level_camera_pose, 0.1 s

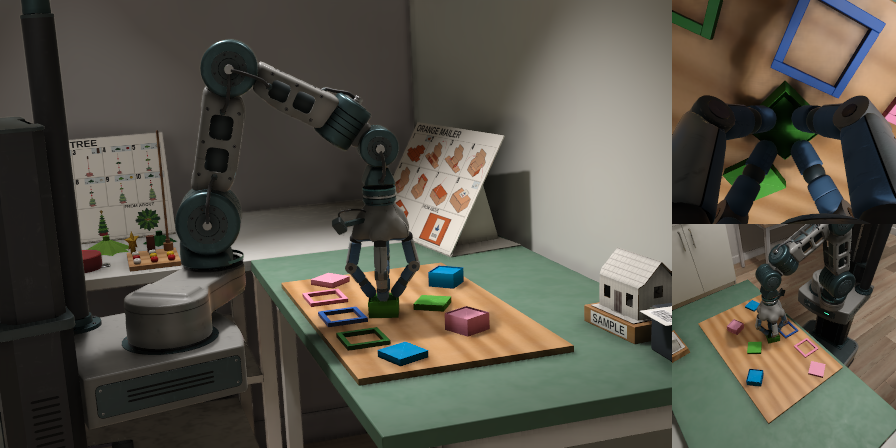R 60 474 1623, 0 100 0, 9 0 100, 26, tips 0 -23 157, 23 0 158, 0 23 158, -23 0 157. Base. Camera 535, -1 21 98, 100 6 0
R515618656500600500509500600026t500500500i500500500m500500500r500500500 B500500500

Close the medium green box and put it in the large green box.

Rt500498500i501500499m500501499r499500499
